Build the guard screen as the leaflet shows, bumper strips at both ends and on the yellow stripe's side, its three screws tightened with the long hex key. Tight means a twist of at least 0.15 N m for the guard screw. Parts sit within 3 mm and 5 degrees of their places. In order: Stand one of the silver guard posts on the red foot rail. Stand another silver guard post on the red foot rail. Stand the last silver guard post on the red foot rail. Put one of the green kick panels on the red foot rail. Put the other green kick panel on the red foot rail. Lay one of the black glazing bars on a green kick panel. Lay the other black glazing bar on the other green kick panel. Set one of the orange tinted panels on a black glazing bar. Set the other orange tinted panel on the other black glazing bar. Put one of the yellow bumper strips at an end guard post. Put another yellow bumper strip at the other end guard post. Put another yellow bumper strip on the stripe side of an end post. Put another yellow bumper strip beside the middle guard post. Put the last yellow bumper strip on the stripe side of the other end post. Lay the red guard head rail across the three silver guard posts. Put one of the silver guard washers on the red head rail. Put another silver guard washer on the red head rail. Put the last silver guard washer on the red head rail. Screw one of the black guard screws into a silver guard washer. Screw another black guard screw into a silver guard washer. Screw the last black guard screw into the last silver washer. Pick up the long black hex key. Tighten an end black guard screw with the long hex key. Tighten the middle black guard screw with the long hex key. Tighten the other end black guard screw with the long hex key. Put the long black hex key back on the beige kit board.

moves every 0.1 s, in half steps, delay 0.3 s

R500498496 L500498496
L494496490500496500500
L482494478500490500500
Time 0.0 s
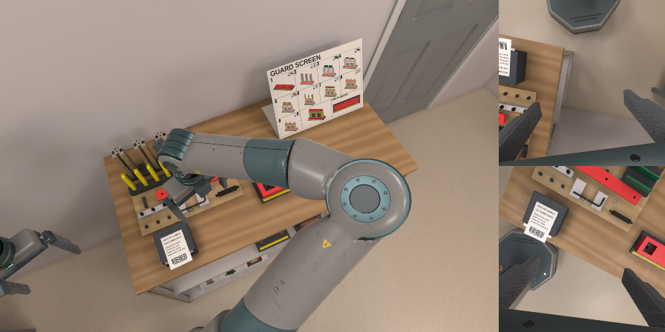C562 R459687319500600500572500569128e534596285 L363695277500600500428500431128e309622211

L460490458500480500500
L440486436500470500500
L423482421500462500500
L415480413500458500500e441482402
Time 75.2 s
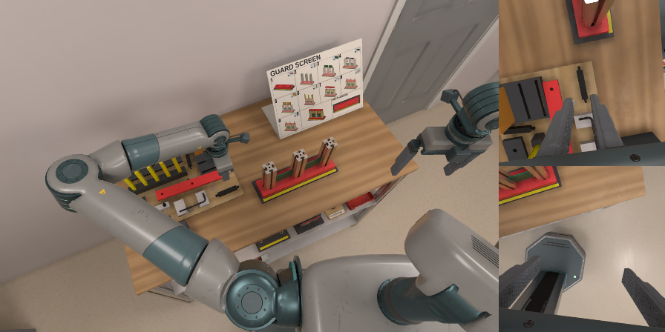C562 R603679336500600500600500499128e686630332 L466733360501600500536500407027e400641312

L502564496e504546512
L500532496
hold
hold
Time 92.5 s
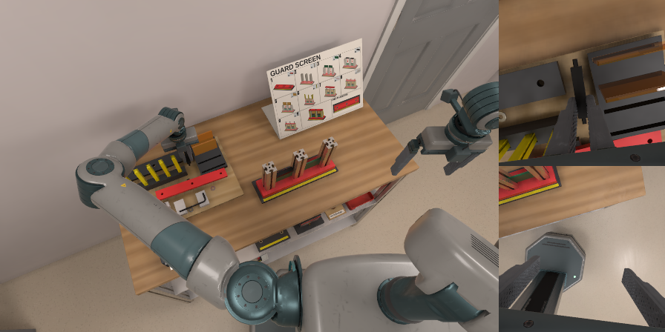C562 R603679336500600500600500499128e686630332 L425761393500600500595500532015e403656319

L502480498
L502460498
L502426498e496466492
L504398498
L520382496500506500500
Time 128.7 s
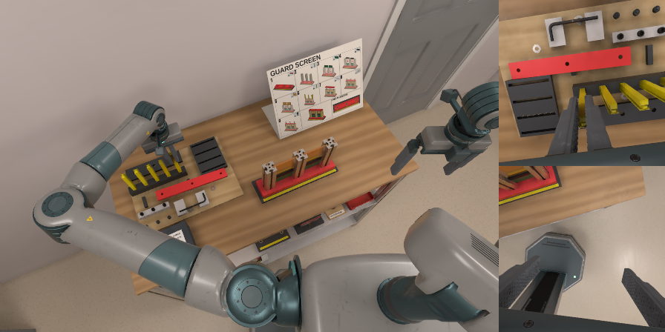C562 R603679336500600500600500499128e686630332 L419732377501600500409501459011e392651297

L608442509498468500500e528464556
L626464511500464500500
L632472511500462500500
L632476511500460500500
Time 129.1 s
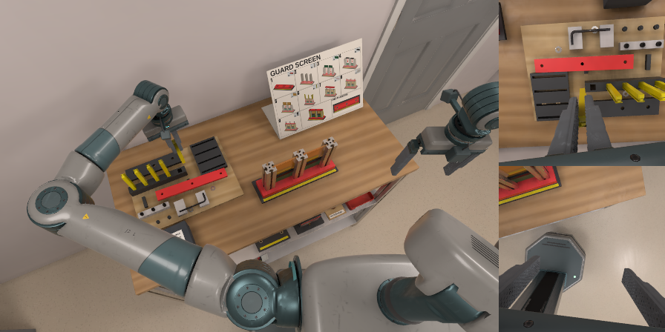C562 R603679336500600500600500499128e686630332 L430714378501600500414501450011e393644299

L630476511500460498500e553464578
L632478511500460498500
L632478511500462498500
L632478511500462498500
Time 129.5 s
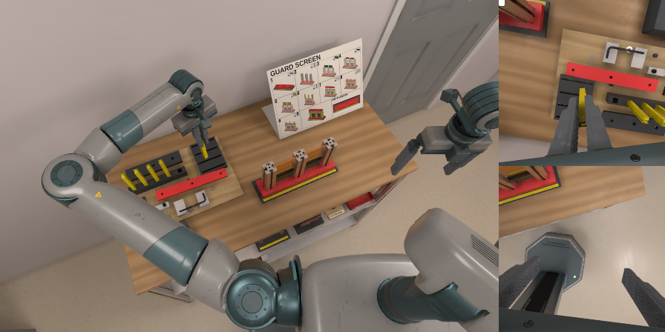C562 R603679336500600500600500499128e686630332 L453710381500600500428500430011e400639311

L630478511502460498500e577464577
L630478511502460500500
L630476511500460500500
L630478511500462498500
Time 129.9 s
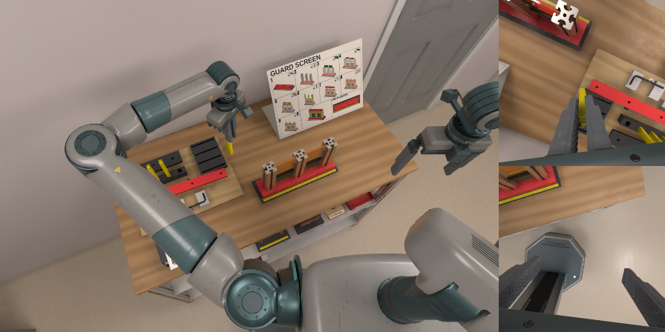C562 R603679336500600500600500499128e686630332 L477706383500600500447500415011e411632325

L630478511500462498500e598470567
L630478509502462498500e602468561
L630478511502460500500e608468557
L630478509502460500500e610472551
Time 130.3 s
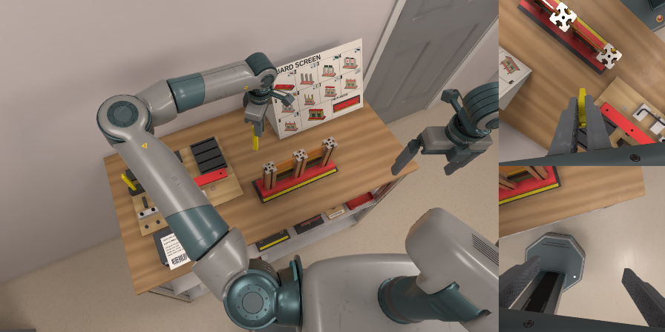C562 R604679336500600500600500499128e686630332 L500702385500600500470500405011e427626339

L630478511500460500500e614476547
L628478511500462498500e616478541
L628478511502462498500
L628478511502462498500
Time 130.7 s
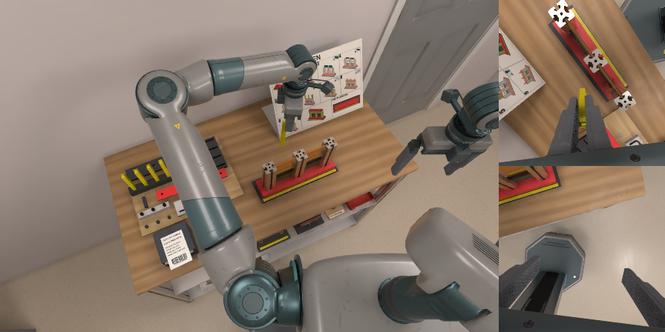C562 R604679336500600500600500499128e686630332 L524699388499600500495500400011e446620349

L628478509502460498500
L626478511502462500500
L618484509502464500500
L586500507502474500500
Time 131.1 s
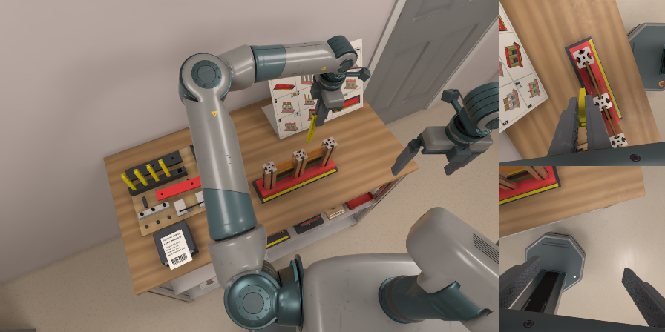C562 R604679336500600500600500499128e686630332 L547695390500600500519500402011e468615355

L550516502502484498500
L516518500e522508504
hold
hold
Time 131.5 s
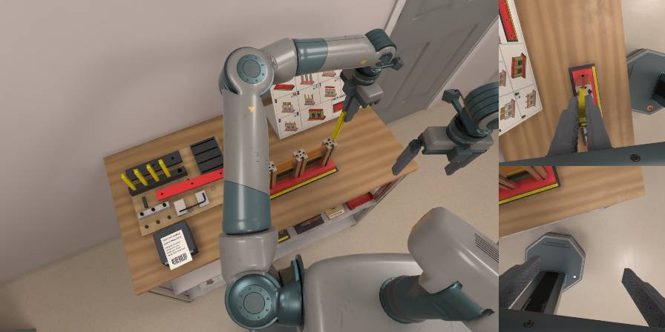C562 R604679336500600500600500499128e686630332 L567694392499600500539500408011e489614358

hold
L500496498500500500500
L500498498
hold
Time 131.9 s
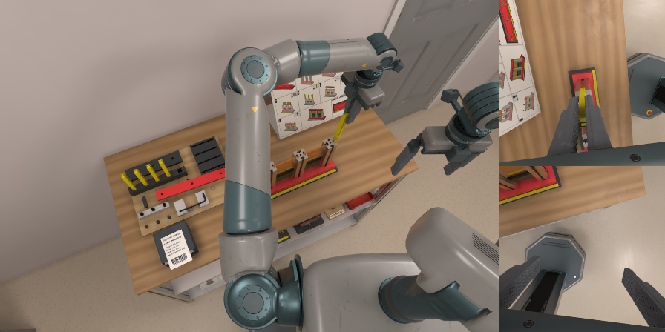C562 R604679336500600500600500499128e686630332 L568696392500600500540500408011e491615358

L496500496502500496500
L494502496502500494500
L494506496
L496510496
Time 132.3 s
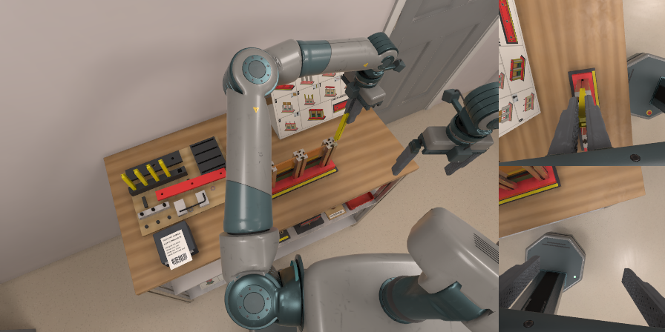C562 R604679336500600500600500499128e686630332 L569696392500600500540500408011e491615358

L498512498
L498512498
L498508498
hold
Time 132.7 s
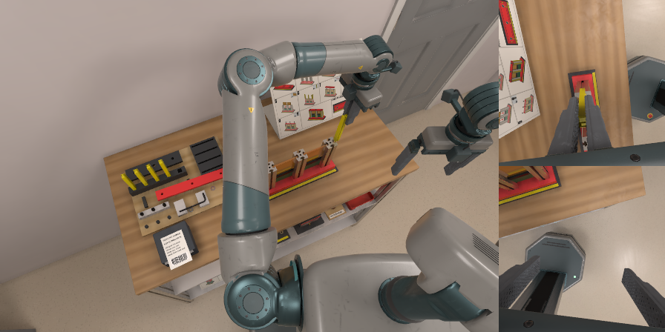C562 R604679336500600500600500499128e686630332 L568697392503600501540500408011e489615358

hold
hold
L498502498
L498494498
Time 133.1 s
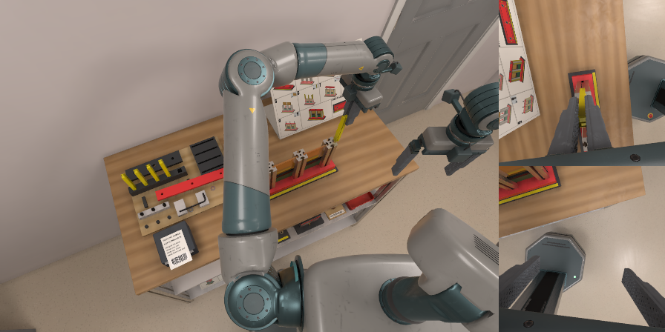C562 R604679336500600500600500499128e686630332 L568698392502600501540500408011e489616359

L498488498
L496482498
L496484496
hold
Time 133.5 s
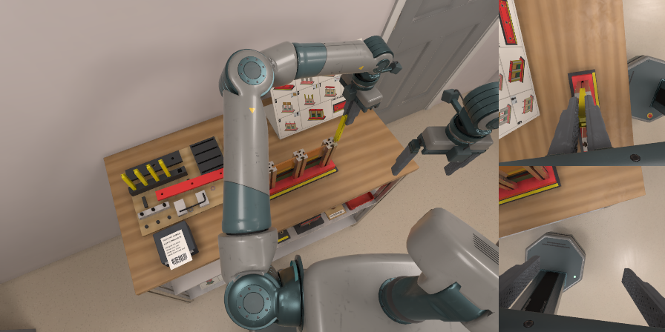C562 R604679336500600500600500499128e686630332 L568697392502600501540500408011e489616359

hold
hold
hold
hold
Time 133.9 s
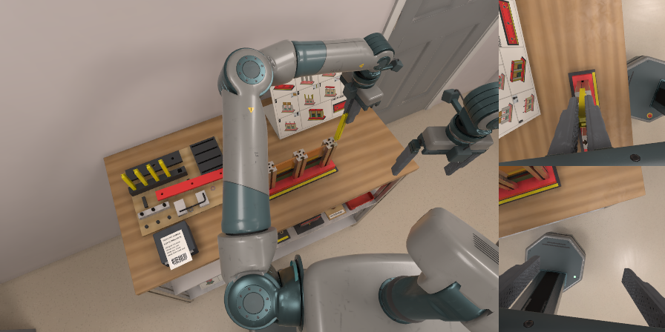C562 R604679336500600500600500499128e686630332 L568695392503600501540500408011e489615358

L496498496
L494498494
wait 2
L496498498
hold
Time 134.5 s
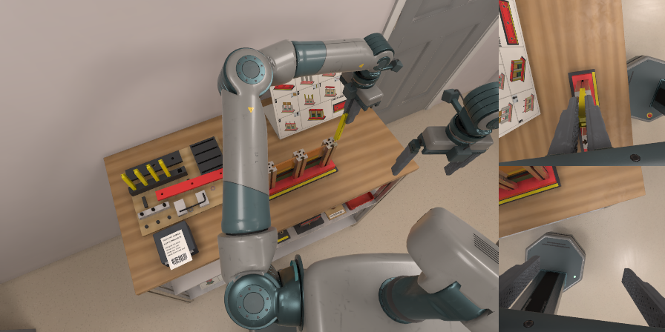C562 R604679336500600500600500499128e686630332 L568695392502600501540500408011e488615358

hold
L498502498502500500500
L498506498
L498510498
L498512498
L498512498500500498500
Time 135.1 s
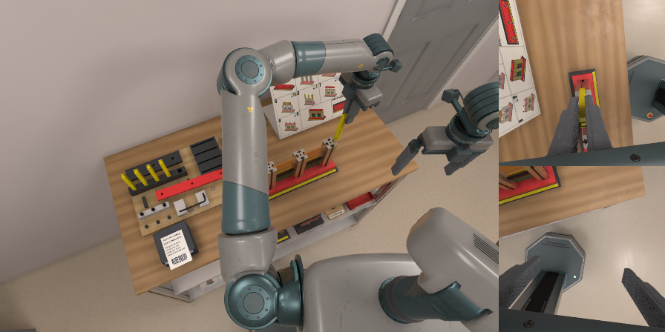C562 R604679336500600500600500499128e686630332 L568696392502600502540500408011e488615358

L498510498
L498506498
hold
hold
